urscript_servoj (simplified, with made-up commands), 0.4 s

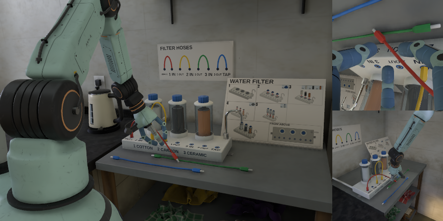R joints -36 43 105 -58 34 28, 484 221 91, 36 -28 -89, 54 84 -4, 32, tips 0 -24 146, 21 12 146, -21 12 146. Torso joints 318. Base. Camera -201 -546 495, 66 70 -27, 71 -70 -6
servoj([-0.6258, 0.7438, 1.8361, -1.0080, 0.6019, 0.4932])
rq_move(198)
set_thumb([0.000, -0.024, 0.146])
set_index([0.021, 0.012, 0.146])
set_middle([-0.021, 0.012, 0.146])
set_torso([0.318])
set_base([0.000, 0.000, 0.0000])

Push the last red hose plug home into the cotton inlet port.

servoj([-0.5632, 0.8029, 1.8137, -1.1062, 0.5795, 0.3704])
rq_move(197)
set_thumb([0.000, -0.024, 0.147])
set_index([0.020, 0.012, 0.146])
